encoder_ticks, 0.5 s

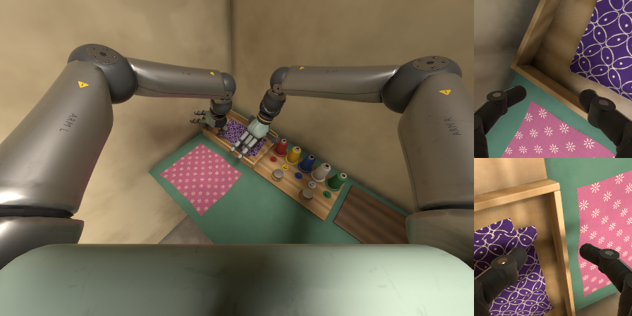R joints 96 22 -113 82 -59 26 20, 555 -56 899, -17 31 -94, -66 67 34, 51, tips 0 -35 145, 23 100 131, 0 34 146, -23 96 135. L joints 99 7 -122 74 -68 -10 -130, 679 114 897, 38 25 -89, -25 -90 -36, 51, tips 0 35 145, 23 -103 129, 0 -34 147, -23 -103 129. Torso joints 739. Base. Head 0 56. Camera 125 0 1455, 56 0 -83, 0 -100 0
3146,2304,764,2983,1378,2341,2277,51,0,-35,145,23,100,131,0,34,146,-23,96,135,3174,2122,665,2888,1271,1933,566,51,0,35,145,23,-103,129,0,-34,147,-23,-103,129,739,0,0,2048,2049,2685

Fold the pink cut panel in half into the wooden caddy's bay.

3150,2300,790,3037,1350,2278,2398,52,0,-35,145,23,103,128,0,34,146,-23,100,132,3164,2181,727,2906,1244,1958,725,52,0,36,145,23,-103,129,0,-34,147,-23,-102,130,739,0,0,2048,2048,2685
